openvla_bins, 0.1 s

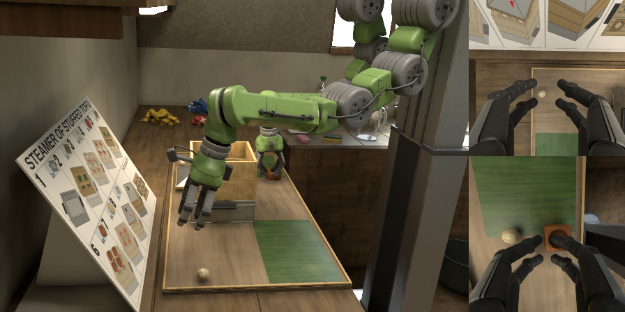R 124 54 1476, 5 88 48, 100 -8 5, 12, tips 18 -14 147, 18 14 147, -18 14 146, -18 -14 147. L -94 129 895, -34 89 29, -10 -34 94, 31, tips 18 24 147, 18 -24 147, -18 -23 147, -18 23 147. Base. Camera 1369, 4 -94 -34

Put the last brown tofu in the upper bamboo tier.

128 129 128 129 128 128 24 128 128 128 128 128 128 128 128 128 128 128 128 128 128 128 128 128 128 64 128 128 128 128 128 128 128 128 128 128 128 128 128 128 128
